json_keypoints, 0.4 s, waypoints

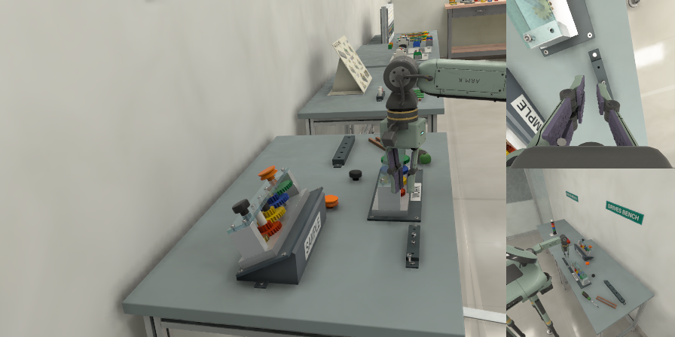R 648 238 125, 0 0 -100, -81 59 0, 18. Base. Camera 915 1337 568, 5 -95 -32, -99 -2 -11
{"arm": {"points": [647.8, 238.2, 245.2, 662.7, 226.8, 125.2, 632.4, 249.0, 125.2]}, "base": [0.0, 0.0, 0.000]}

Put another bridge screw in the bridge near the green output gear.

{"arm": {"points": [637.5, 257.9, 205.2, 654.7, 250.9, 85.1, 619.6, 264.5, 85.2]}, "base": [-0.4, 0.5, 0.000]}
